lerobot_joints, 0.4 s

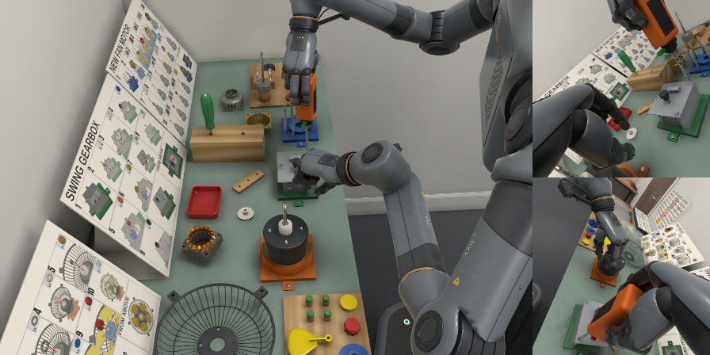R joints 20 39 -10 119 80 -96 -39, 477 -158 244, -3 1 -100, 7 100 1, 36, tips 17 20 123, 26 72 125, 6 72 124, -13 42 57. L joints 17 52 -70 130 -20 -60 74, 425 33 147, 29 -11 -95, -89 34 -31, 9, tips 17 -29 124, 25 -64 125, 6 -44 75, -13 -41 67. Torso joints 772. Base. Camera 275 794 933, 22 -68 -70, -96 -26 -6
{"right_j1.pos": 20.0, "right_j2.pos": 38.6, "right_j3.pos": -10.1, "right_j4.pos": 118.9, "right_j5.pos": 79.8, "right_j6.pos": -96.4, "right_j7.pos": -38.8, "right_grip.pos": 37, "right_thumb_x.pos": 17.1, "right_thumb_y.pos": 20.2, "right_thumb_z.pos": 123.4, "right_index_x.pos": 25.8, "right_index_y.pos": 72.3, "right_index_z.pos": 125.1, "right_middle_x.pos": 5.6, "right_middle_y.pos": 72.3, "right_middle_z.pos": 124.5, "right_ring_x.pos": -13.5, "right_ring_y.pos": 42.0, "right_ring_z.pos": 56.9, "left_j1.pos": 16.7, "left_j2.pos": 51.6, "left_j3.pos": -69.9, "left_j4.pos": 130.5, "left_j5.pos": -20.4, "left_j6.pos": -59.9, "left_j7.pos": 73.7, "left_grip.pos": 9, "left_thumb_x.pos": 16.9, "left_thumb_y.pos": -28.7, "left_thumb_z.pos": 123.5, "left_index_x.pos": 25.1, "left_index_y.pos": -64.4, "left_index_z.pos": 125.0, "left_middle_x.pos": 5.6, "left_middle_y.pos": -43.9, "left_middle_z.pos": 75.1, "left_ring_x.pos": -13.1, "left_ring_y.pos": -40.6, "left_ring_z.pos": 66.8, "t1.pos": 771.8, "forward.pos": 0.0, "left.pos": 0.0, "turn_left.pos": 0.0}

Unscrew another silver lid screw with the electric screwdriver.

{"right_j1.pos": 22.0, "right_j2.pos": 38.0, "right_j3.pos": -11.1, "right_j4.pos": 122.0, "right_j5.pos": 80.1, "right_j6.pos": -97.2, "right_j7.pos": -33.6, "right_grip.pos": 22, "right_thumb_x.pos": 20.3, "right_thumb_y.pos": 53.2, "right_thumb_z.pos": 113.3, "right_index_x.pos": 23.9, "right_index_y.pos": 53.9, "right_index_z.pos": 120.4, "right_middle_x.pos": 5.6, "right_middle_y.pos": 56.3, "right_middle_z.pos": 119.1, "right_ring_x.pos": -13.2, "right_ring_y.pos": 41.2, "right_ring_z.pos": 57.4, "left_j1.pos": 16.6, "left_j2.pos": 51.7, "left_j3.pos": -69.8, "left_j4.pos": 130.6, "left_j5.pos": -20.6, "left_j6.pos": -59.8, "left_j7.pos": 73.7, "left_grip.pos": 10, "left_thumb_x.pos": 17.0, "left_thumb_y.pos": -28.5, "left_thumb_z.pos": 123.6, "left_index_x.pos": 25.0, "left_index_y.pos": -64.6, "left_index_z.pos": 125.0, "left_middle_x.pos": 5.6, "left_middle_y.pos": -43.9, "left_middle_z.pos": 74.4, "left_ring_x.pos": -13.1, "left_ring_y.pos": -40.7, "left_ring_z.pos": 66.9, "t1.pos": 771.8, "forward.pos": -0.1, "left.pos": 0.0, "turn_left.pos": 0.0}
